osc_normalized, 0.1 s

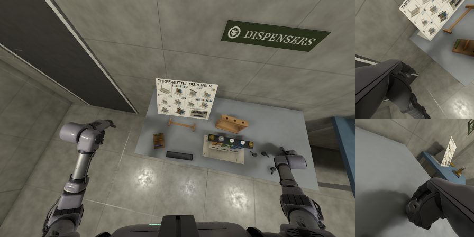R 257 -754 21, 0 0 -100, 31 -95 0, 24, tips 14 29 123, 22 69 125, 5 68 124, -11 40 62, -27 38 56. L 394 404 240, -22 22 -95, -92 26 28, 96, tips 15 12 123, 26 -105 124, 5 -106 125, -16 -106 122, -40 -102 103. Base. Camera 216 -1 917, 36 -1 -93, -3 -100 0

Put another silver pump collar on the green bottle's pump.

[0.056, 0.051, 0.078, 0.000, 0.000, 0.080, 0.80, -0.003, -0.022, 0.021, 0.000, 0.013, 0.010, 0.000, 0.011, 0.007, 0.000, 0.000, -0.008, 0.000, 0.000, 0.000, 0.000, 0.000, 0.000, 0.000, 0.000, 0.000, -1.00, 0.000, 0.000, 0.000, 0.000, 0.000, 0.000, 0.000, 0.000, 0.000, 0.000, 0.000, 0.000, 0.000, 0.000, 0.000, 0.000, 0.000, 0.000]
